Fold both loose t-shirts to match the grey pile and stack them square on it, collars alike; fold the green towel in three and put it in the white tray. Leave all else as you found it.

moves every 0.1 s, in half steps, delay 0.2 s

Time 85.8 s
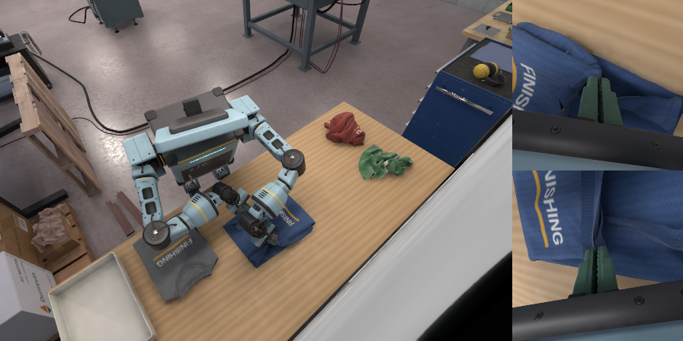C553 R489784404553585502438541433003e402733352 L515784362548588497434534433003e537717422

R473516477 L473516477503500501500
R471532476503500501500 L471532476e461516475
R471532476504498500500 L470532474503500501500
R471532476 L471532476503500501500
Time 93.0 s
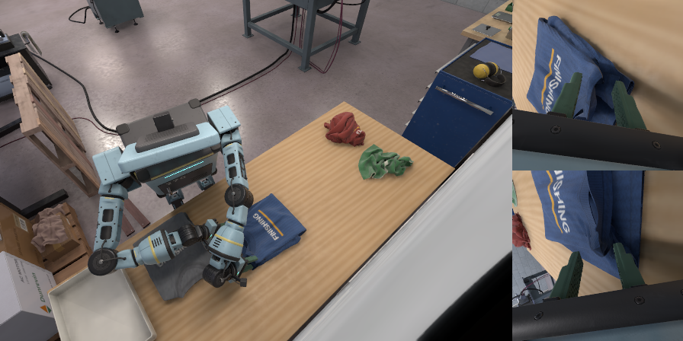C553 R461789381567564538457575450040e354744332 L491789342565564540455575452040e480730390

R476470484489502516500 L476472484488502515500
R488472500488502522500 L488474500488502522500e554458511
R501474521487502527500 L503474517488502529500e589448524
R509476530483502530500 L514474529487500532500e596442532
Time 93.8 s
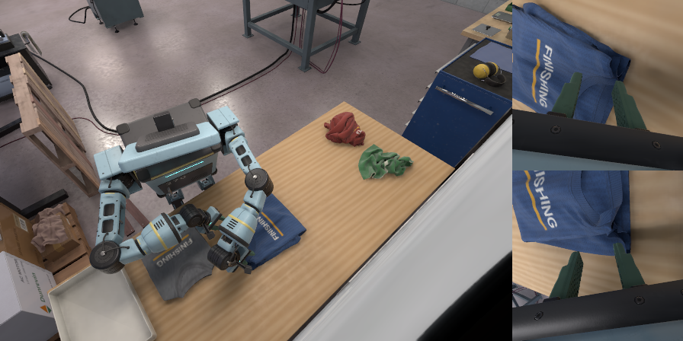C553 R457777384543588521434546441040e368725329 L487777344540588525433547442040e500714395

R507474529484502531500 L511474529487500532500
R508472528486502530500 L510472527487500532500
R507472529486502530500 L510470527487500532500
R507472529486504530500 L510470527487500532500
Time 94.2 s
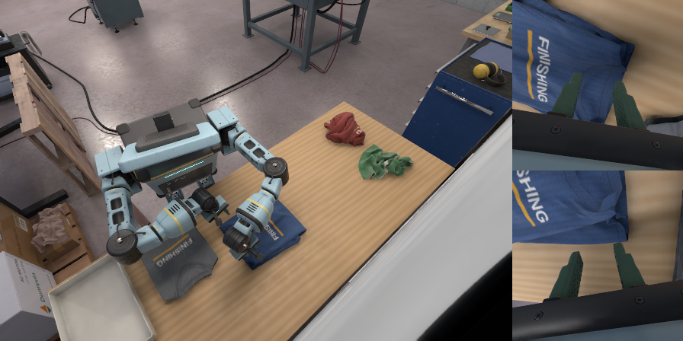C553 R459772390522597511425524438040e386714334 L490772351518597516424524439040e518711406

R507474529485502528500 L510472527488500529500
R505484518490502518500 L506484517493500519500e529500534
Le509498511
R498500497 L496500498
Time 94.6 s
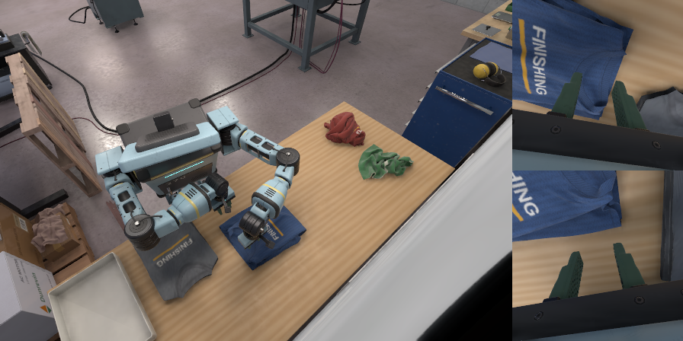C553 R461766396501600501422501438040e402706343 L492765356496600507421501438040e530712419

hold
R502504499499498498516 L502504499500500500516
R509526487496498498500 L506528491497500499500
R514550474494500494500 L509554480495500496500
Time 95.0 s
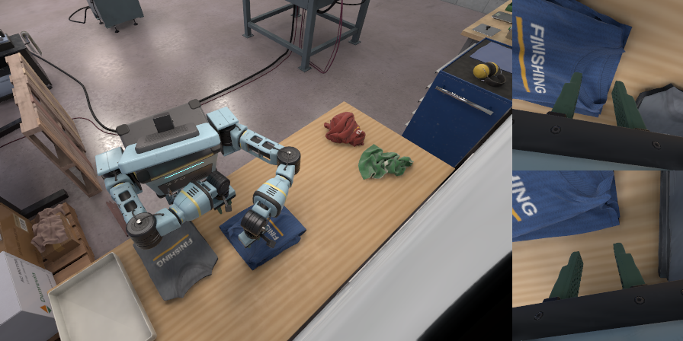C553 R460766395500600500421500438040e404705344 L491765356495600507421500438041e532712420

R517562468492500491500 L510564475494500494500
R516564466490500492500 L510564475491500494500e493524493
R516564469490500492500 L511564476491500494500e492522491
R518564469492500491500 L511564476491500494500
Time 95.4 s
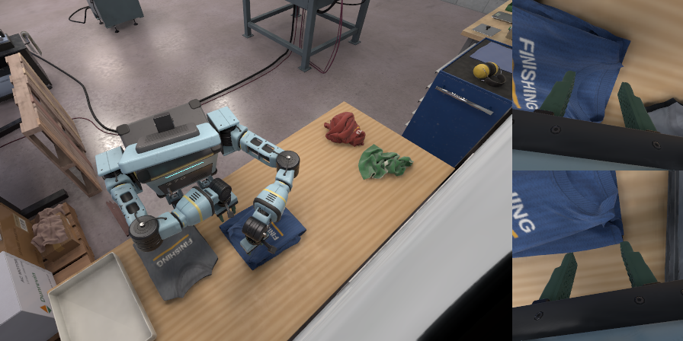C553 R463776390504600495422500438056e403709344 L493776352497600503421500438056e531716419

R517564468492500491500 L511566476494500494500
R516558469490500492500 L510558475492500495500
R508548483 L505548485495500496500
R504534495 L502536496
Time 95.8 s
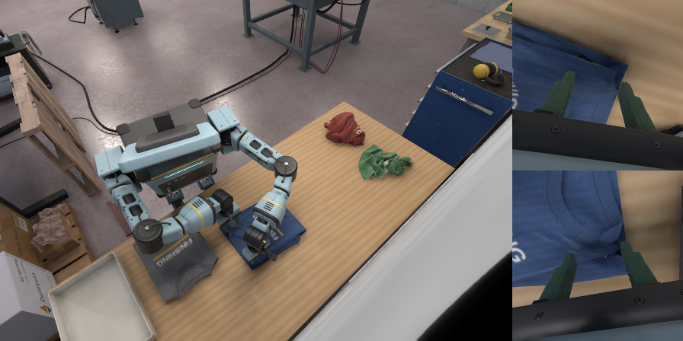C553 R467790383510599488422501438056e403715343 L496790347502600498421500438056e529722417

R500526500 L500528500
R500524500 L500526500
R500516500 L500516500
hold
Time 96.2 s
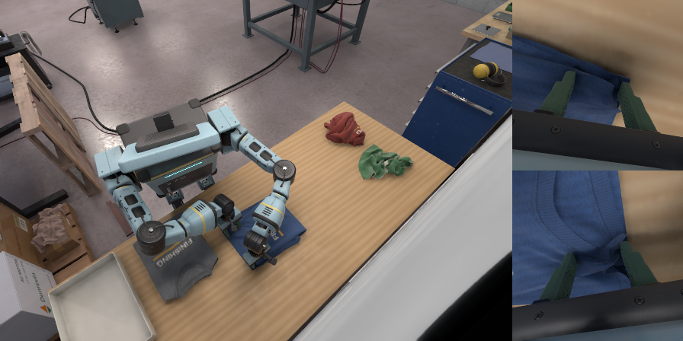C553 R468797382511598487422500438056e404720344 L496798346503600496421500438056e527727416

hold
R500500500
hold
R502504499 L500504500
R502506499 L500506500
R500508500 L500508500
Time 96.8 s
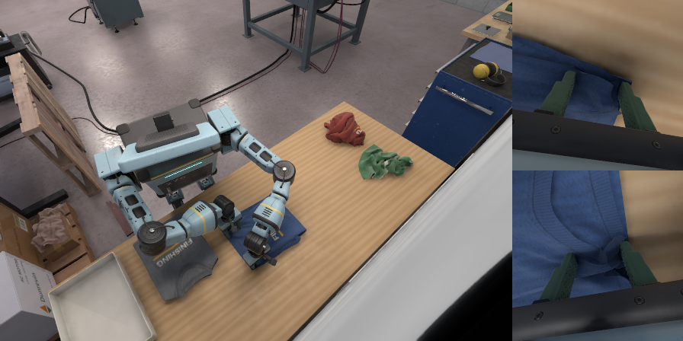C553 R468799382511598487422500438056e404721344 L496799345503600496421500438056e527728416

R500508500 L500508500
R502508499
R502506499 L500508500
R502506499
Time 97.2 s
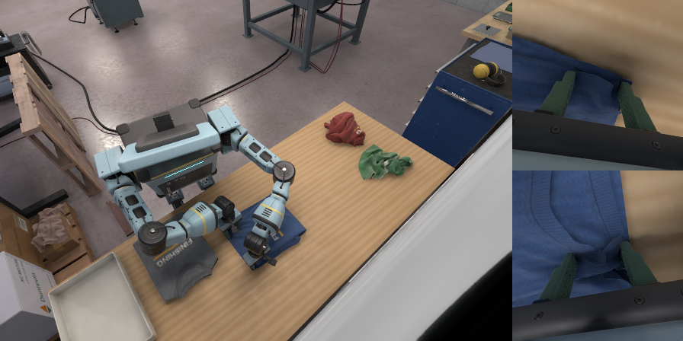C553 R468800382511598487422500438056e404722344 L496800345503600496421500438056e527728416

R502506499 L500508500
R500506500
R499506498 L501510502
hold
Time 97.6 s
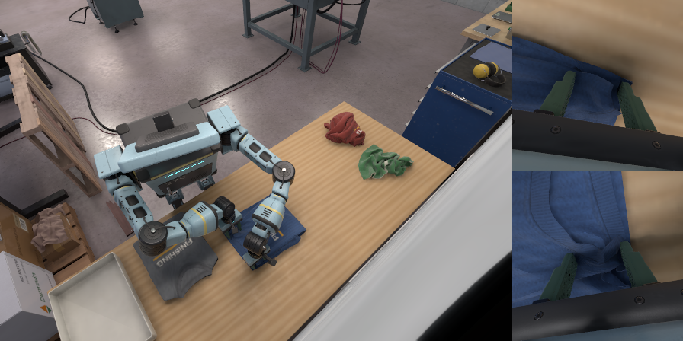C553 R468801381511598487422501438056e404723344 L496800345503600496422500438056e527728416

hold
hold
R502506499
hold
hold
R501508497 L502510499
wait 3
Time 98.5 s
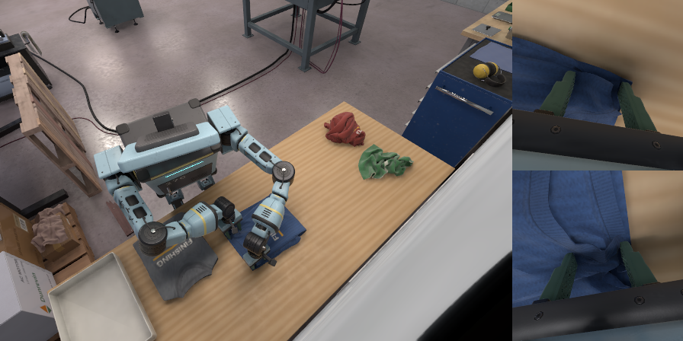C553 R468802381512598487422501438056e404723344 L496800345504600496421501438056e527729415

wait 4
R501508497498500501490 L501510502498500501490
R501508497498500501490 L501510502498500501490
R499508498499500503490 L502510499499500503490
R498508497499500503490 L499510498499500503490
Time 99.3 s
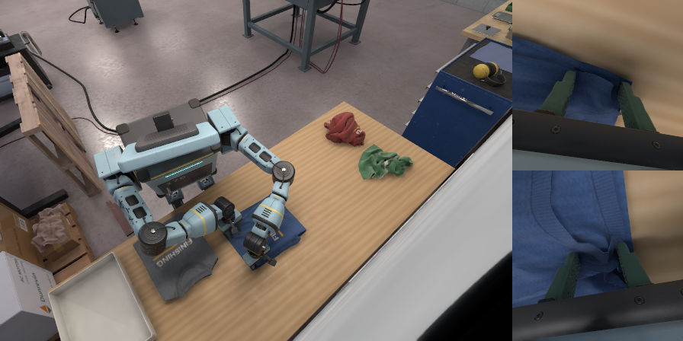C553 R468802382512598487422501437047e404723344 L496800346504600496422501438048e527729415

R497510495498500501490 L499510498498500501490
R498508497498500501490 L497510499498500501490
R497508495499500503490 L497510499499500503490
R497510495499500503490 L497510499501500502490
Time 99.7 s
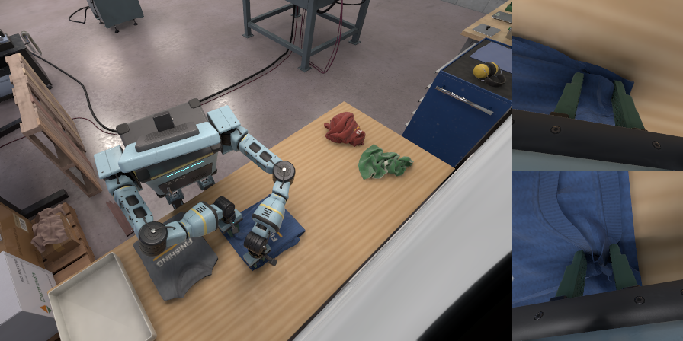C553 R469802382513598487422502437029e404723344 L496800346504600496422501438030e527729416

R498510497499500503490 L497510499500500500490
R496510498499500503490 L496510498498500501490
R496508498499500503492 L499510498499500503490
R496510498499502503493 L499512498499500503493
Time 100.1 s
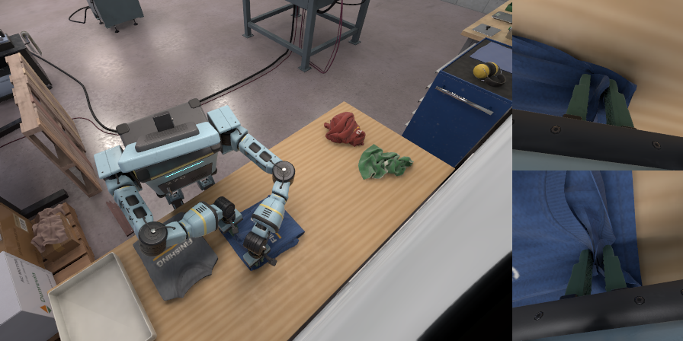C553 R469802382512598487422502437014e404723344 L496800346504600496422501438015e527729416

R498510497499500503495 L497510499498500501493
R498508497499500503495 L498510501500500500495
R496508498499500503495 L498512501501500502495
R496510498499500503495 L497510499501500502495
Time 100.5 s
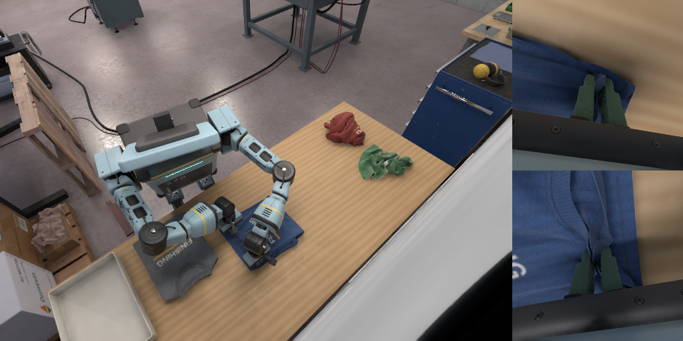C553 R469802381512598487422501437009e404723344 L496800345504600496422500438010e527729416

R496510498500500500495
hold
hold
hold
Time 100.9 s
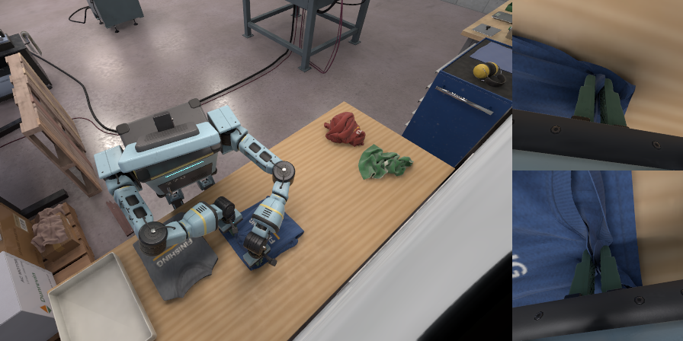C553 R468802381513598487422502437009e404723344 L496800345504600497422501438009e527729416

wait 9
R499508498499502506540 L497510499498500501540
R499506498500502507540 L497508499497500502540
R497506499499502506540 L500508500499500503540
R500506500499500503536 L504506502501500502538
hold
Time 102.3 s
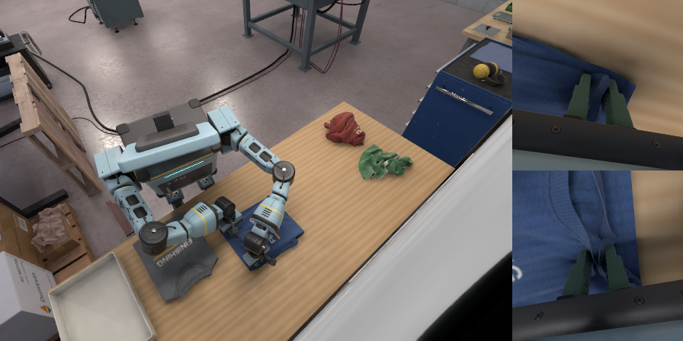C553 R468802381510599486421500438027e405723344 L496800345503600495422500438027e527729416

hold
hold
hold
hold
R496484498 L499488498
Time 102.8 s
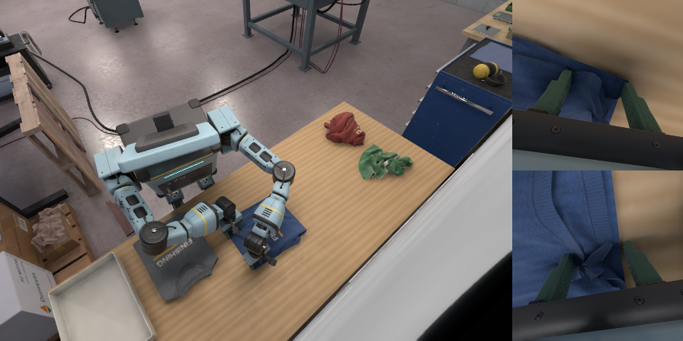C553 R468801381510599486421499438063e405723345 L496800345503600496422500438064e527729416

R491464494500500500500 L494470494
R490452492 L490458492497500499500
R492448498 L492454495
R497442521502500503500 L502446515501500502500
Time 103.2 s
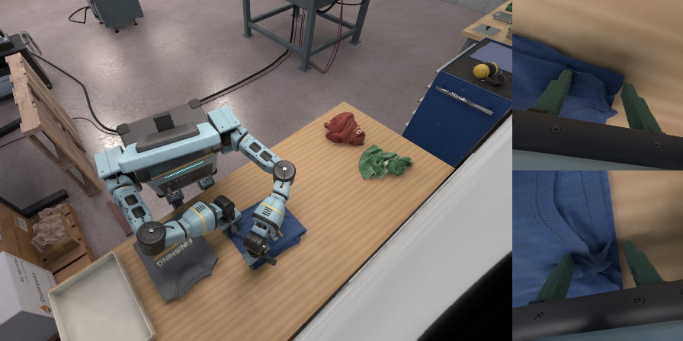C553 R467796380510599487421500438063e404720343 L495796345503600496422499438065e527727416

R503436546506500506500 L511436536504500502500
R506432558509500506500 L516430547504500502500e532460539
R505432561510500508500 L515432550505500504500e530460540
R504430559510500508500 L515432550505500504500e527464539
